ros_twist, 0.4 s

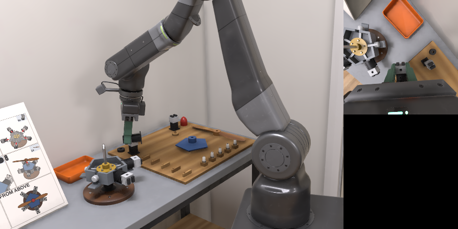R 524 -118 929, 15 7 -99, 45 -89 0, 25. Base. Camera -27 988 1424, 32 -89 -33, -94 -32 -6

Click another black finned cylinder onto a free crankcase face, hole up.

twist: {linear: {x: 0.166, y: 0.197, z: 0.026}, angular: {x: 0.00, y: 0.00, z: -0.32}}
gripper: {position: 0.000}
cmd_vel: {linear: {x: 0.000, y: 0.000}, angular: {z: 0.000}}
